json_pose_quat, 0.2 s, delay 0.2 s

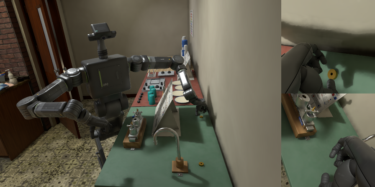R 419 -201 203, 0 0 -100, -2 100 0, 23, tips 16 21 107, 16 73 108, 6 44 74, -10 40 66, -21 39 60. L 323 564 25, 0 0 -100, 11 -99 0, 23, tips 17 -21 106, 17 -73 108, 6 -44 74, -10 -41 66, -21 -39 60. Base. Camera 1287 -370 747, -84 40 -36, 46 88 -11
{"right": {"position": [0.419, -0.201, 0.203], "rotation": [0.000, -0.009, 1.000, 0.001], "gripper": 0.023, "thumb": [0.016, 0.021, 0.107], "index": [0.016, 0.073, 0.108], "middle": [0.006, 0.044, 0.074], "ring": [-0.010, 0.040, 0.066], "little": [-0.021, 0.039, 0.060]}, "left": {"position": [0.323, 0.564, 0.025], "rotation": [0.000, 0.999, 0.054, 0.002], "gripper": 0.023, "thumb": [0.017, -0.021, 0.106], "index": [0.017, -0.073, 0.108], "middle": [0.006, -0.044, 0.074], "ring": [-0.010, -0.041, 0.066], "little": [-0.021, -0.039, 0.060]}, "base": [0.000, 0.000, 0.000]}

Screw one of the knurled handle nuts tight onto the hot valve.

{"right": {"thumb": [0.016, 0.020, 0.107], "index": [0.017, 0.073, 0.107], "middle": [0.007, 0.044, 0.074], "ring": [-0.010, 0.040, 0.067]}, "left": {"position": [0.321, 0.564, 0.017], "rotation": [0.000, 0.999, 0.053, 0.002], "thumb": [0.016, -0.021, 0.106], "ring": [-0.010, -0.041, 0.065]}}
